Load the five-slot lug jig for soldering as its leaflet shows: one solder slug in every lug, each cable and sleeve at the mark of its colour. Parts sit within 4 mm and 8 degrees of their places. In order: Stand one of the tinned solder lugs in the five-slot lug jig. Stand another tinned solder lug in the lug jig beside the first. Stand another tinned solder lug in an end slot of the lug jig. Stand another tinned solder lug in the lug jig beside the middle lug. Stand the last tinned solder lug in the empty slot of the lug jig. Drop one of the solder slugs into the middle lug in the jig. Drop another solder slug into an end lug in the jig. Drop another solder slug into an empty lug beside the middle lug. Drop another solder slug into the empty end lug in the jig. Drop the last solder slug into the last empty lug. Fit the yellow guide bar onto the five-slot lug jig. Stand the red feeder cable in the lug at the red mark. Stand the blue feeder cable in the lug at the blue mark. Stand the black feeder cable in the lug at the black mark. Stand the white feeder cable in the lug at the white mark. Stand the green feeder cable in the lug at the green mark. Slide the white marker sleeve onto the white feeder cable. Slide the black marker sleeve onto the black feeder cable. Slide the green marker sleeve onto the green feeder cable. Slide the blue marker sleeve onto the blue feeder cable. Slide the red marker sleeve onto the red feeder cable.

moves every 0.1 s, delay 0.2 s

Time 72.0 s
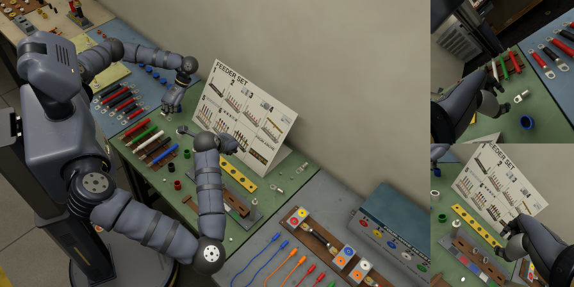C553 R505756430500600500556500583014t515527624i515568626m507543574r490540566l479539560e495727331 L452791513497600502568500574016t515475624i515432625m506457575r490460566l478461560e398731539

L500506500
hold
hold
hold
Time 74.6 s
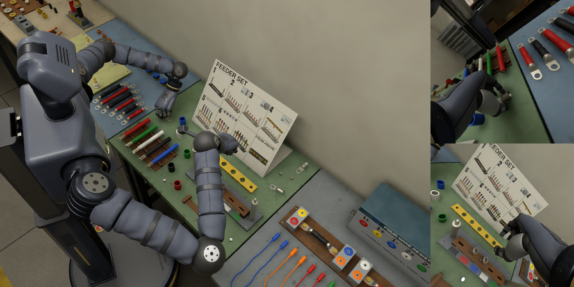C553 R505756430500600500556500583014t515527624i515568626m507543574r490540566l479539560e495727331 L443803518498600501560500580009t515470624i515435625m506457575r490460566l478461560e388732540

Lt500498500
Lt500496499i501504499m500500499l501500499
Lt501492497i501508497m500500497r500500497l501500497
Lt501490497i501509497
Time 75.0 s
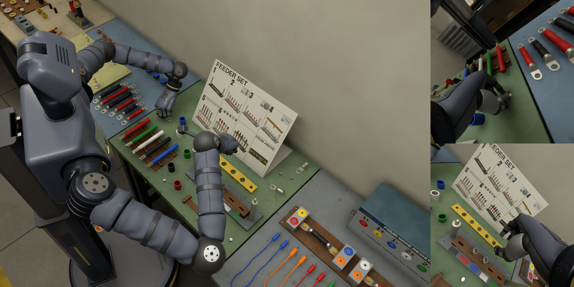C553 R505756430500600500556500583014t515527624i515568626m507543574r490540566l479539560e495727331 L443803518498600501560500580005t515468625i516439626m506457575r490460566l478461560e388732540

Lt501489497i501510497m500500497r500500497l501500497
Lm500500497r500500497l501500497
Lm500500497r500500497
Lm500500497r500500497l500500498
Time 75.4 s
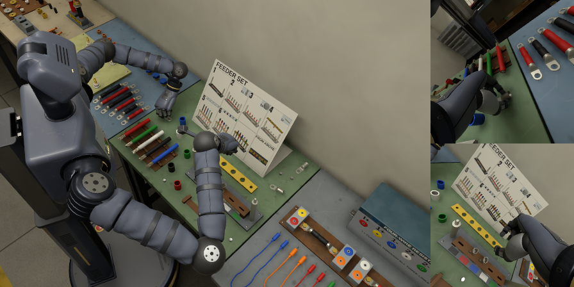C553 R505756430500600500556500583014t515527624i515568626m507543574r490540566l479539560e495727331 L443803518498600501560500580003t515466624i516440625m506456571r490460563l479461556e388732540

Lm500500497r500500497l500500498
L500496500
L500488500m500500497r500499498l500499498
R502499503501501499500 L501478499500498501500
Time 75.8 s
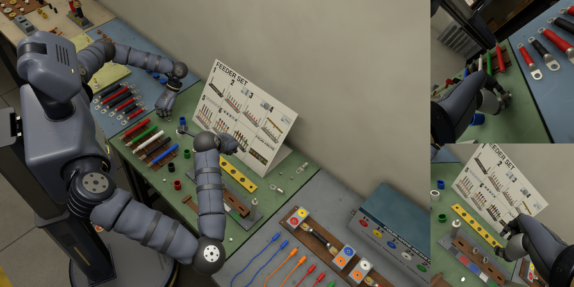C553 R505756430500600500556500583014t515527624i515568626m507543574r490540566l479539560e495727331 L443803518498600501560500580003t515466624i516440625m507456568r491460559l479461554e388732540

R504497509503502496500 L503469497500495502500m500500497e500488505
R505495518505504492500 L510464490499490505500r499499499l500499499e507491503
R503493526508505488500 L520462481498485508500e517496500
R495491531511507484500 L529463473497480510500m500499499r499499499l500499499
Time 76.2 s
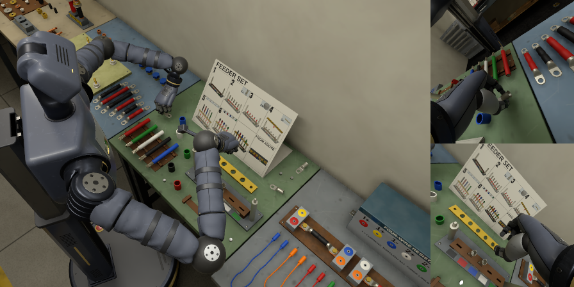C553 R506755433504600503558495582014t515527624i515568626m507543574r490540566l479539560e496728334 L444792517496600501555501583003t515466624i516440625m507456564r491459557l479460552e389728542

R484490532513508480500 L533467469498477512500
R473491530514509478500 L534472466497475512500
R465492526515510477500 L533475466497475512500r500498499
R459493521516510476500e487530543 L533477466497475512500
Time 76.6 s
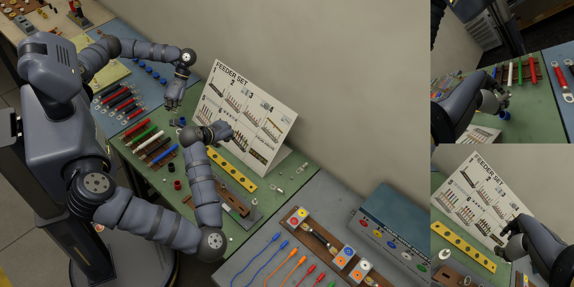C553 R502751448534592519561463570014t515527624i515568626m507543574r490540566l479539560e495737347 L458776503479597493522512597004t515466624i516440625m507455563r490458556l478459551e400729539

R456495518516510476500e483529545 L535478466498475512500
R455499516515510477500e477530546 L534480466498476512500
R455502515514509479500e465538541 L532482467497478511500
R463506516512508482500e459540530 L528484471498481509500
